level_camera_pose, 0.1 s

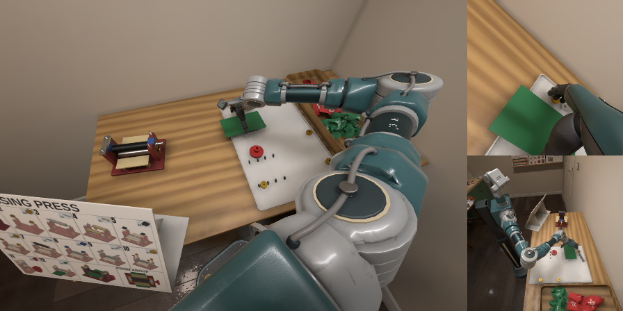R 21 526 500, 3 100 -6, -35 7 94, 96, tips 15 -21 118, 21 115 119, 4 115 120, -13 116 116, -28 112 97. Base. Head -36 58. Camera 1381, 0 85 53, 100 0 0
R505632375503600494465507594096t500500500i500500500m500500500r500500500l500500500 B500500500 E500500

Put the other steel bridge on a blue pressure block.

R505625375503600494465507594096t499500500m500501499
